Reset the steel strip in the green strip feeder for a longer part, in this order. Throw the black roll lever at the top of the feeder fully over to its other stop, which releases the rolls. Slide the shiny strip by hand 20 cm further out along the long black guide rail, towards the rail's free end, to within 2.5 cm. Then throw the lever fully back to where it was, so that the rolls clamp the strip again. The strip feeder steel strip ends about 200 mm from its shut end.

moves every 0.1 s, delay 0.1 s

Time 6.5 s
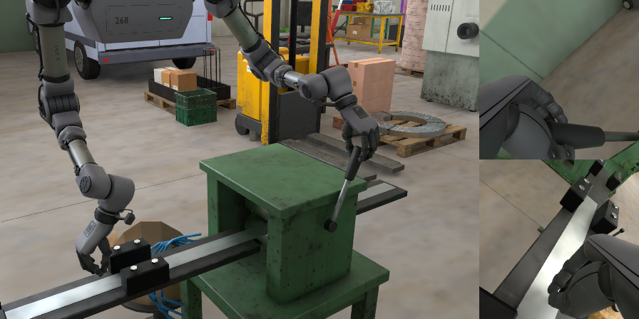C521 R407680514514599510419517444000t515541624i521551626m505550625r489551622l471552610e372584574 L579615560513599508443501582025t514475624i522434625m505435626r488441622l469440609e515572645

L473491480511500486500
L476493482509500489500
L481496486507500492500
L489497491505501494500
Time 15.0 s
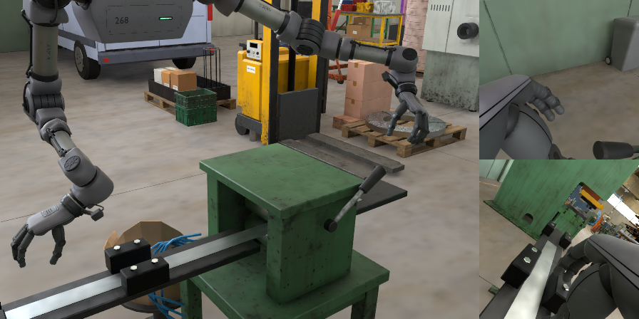C521 R378659493474595482422469446057t515511625i524582625m505582625r486582622l464583610e362583572 L620609588459587472443500582061t515492625i524415626m505415625r486415622l464415610e551543629

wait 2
R500500501
hold
R501500501
hold
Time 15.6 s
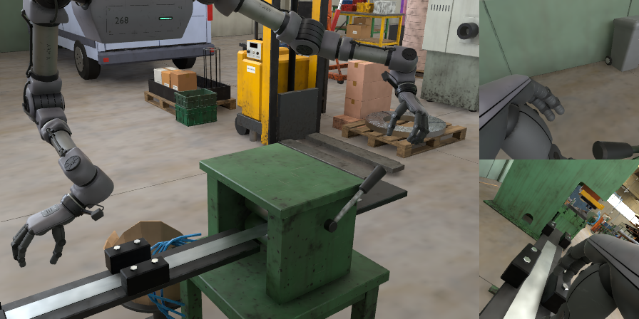C521 R378658493474595482422469446057t515511625i524582625m505582625r486582622l464583610e362583572 L620610588459587472443500582061t515492625i524415626m505415625r486415622l464415610e551543629

hold
hold
hold
hold
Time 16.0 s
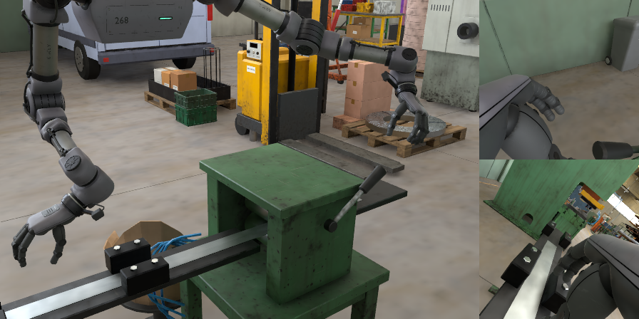C521 R378659493474595482422469446057t515511625i524582625m505582625r486582622l464583610e362583572 L620610588459587472443500582061t515492625i524415626m505415625r486415622l464415610e551543629

hold
hold
hold
hold
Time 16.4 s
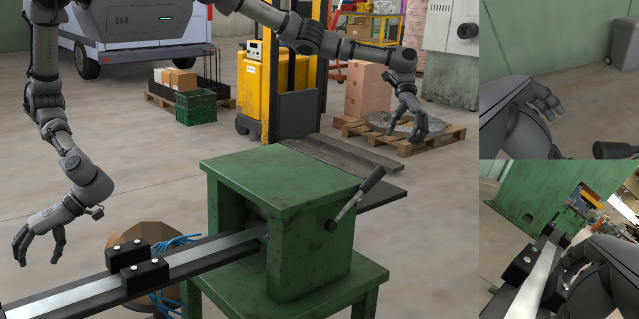C521 R378659493474595482422469446057t515511625i524582625m505582625r486582622l464583610e362583572 L620610588459587472443500582061t515492625i524415626m505415625r486415622l464415610e551543629

done
